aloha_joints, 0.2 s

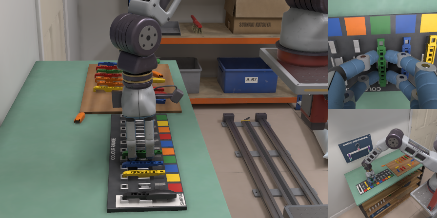R joints -38 52 87 2 43 -52, 759 397 31, -4 0 -100, 2 100 0, 7, tips 18 -12 146, 18 11 146, -18 12 146, -18 -12 146. Torso joints 434. Base. Camera 798 1325 511, -8 -92 -38, -100 8 2
[-0.671, 0.915, 1.514, 0.042, 0.747, -0.912, 0.06, 0.018, -0.012, 0.146, 0.018, 0.011, 0.146, -0.018, 0.012, 0.146, -0.018, -0.012, 0.146, 0.434, 0.000, 0.000, 0.000]

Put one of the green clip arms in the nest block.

[-0.672, 0.923, 1.513, 0.043, 0.740, -0.912, 0.00, 0.018, -0.004, 0.142, 0.018, 0.000, 0.141, -0.018, -0.002, 0.141, -0.018, 0.002, 0.141, 0.434, 0.000, 0.000, 0.000]
